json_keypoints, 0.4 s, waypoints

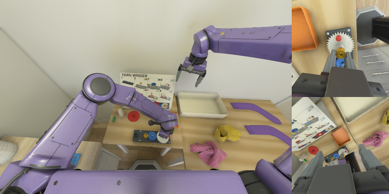R 520 -225 363, 0 0 -100, -42 -91 0, 94. L 327 -113 79, -1 0 -100, -92 39 1, 25. Base. Head 0 52. Camera 125 0 728, 62 0 -79, 0 -100 0
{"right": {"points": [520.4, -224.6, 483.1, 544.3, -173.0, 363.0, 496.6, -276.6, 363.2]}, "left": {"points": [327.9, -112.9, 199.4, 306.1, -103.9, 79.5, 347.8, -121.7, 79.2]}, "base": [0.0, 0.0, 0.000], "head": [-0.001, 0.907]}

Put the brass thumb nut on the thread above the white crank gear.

{"right": {"points": [520.4, -224.7, 483.3, 544.2, -173.1, 363.2, 496.6, -276.7, 363.3]}, "left": {"points": [329.2, -111.6, 190.3, 319.1, -107.6, 70.3, 337.5, -115.5, 70.2]}}
